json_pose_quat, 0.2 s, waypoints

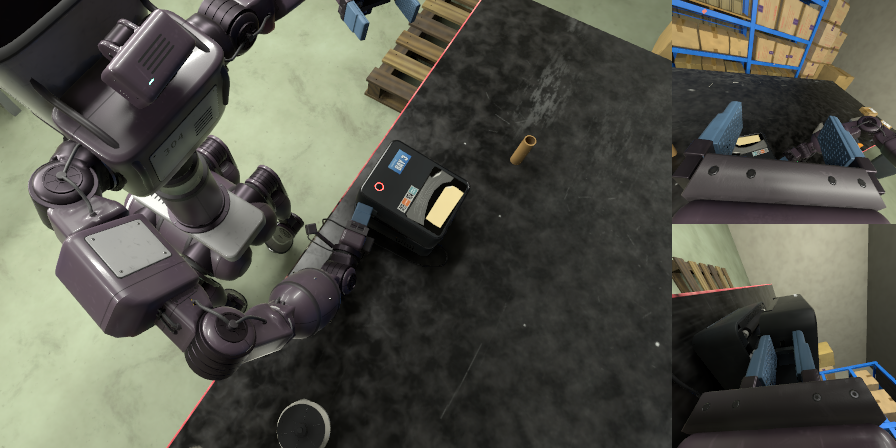R 541 129 125, -20 98 2, 11 0 99, 24. L 462 291 543, 89 -46 -7, -45 -89 12, 94. Camera 721 -281 1140, -20 32 -93, 84 54 0
{"right": {"position": [0.541, 0.129, 0.125], "rotation": [0.109, 0.033, -0.699, -0.706], "gripper": 0.024}, "left": {"position": [0.462, 0.291, 0.543], "rotation": [0.201, 0.720, -0.130, 0.652], "gripper": 0.094}}

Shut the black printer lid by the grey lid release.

{"right": {"position": [0.535, 0.131, 0.108], "rotation": [0.077, 0.065, -0.701, -0.706], "gripper": 0.000}}
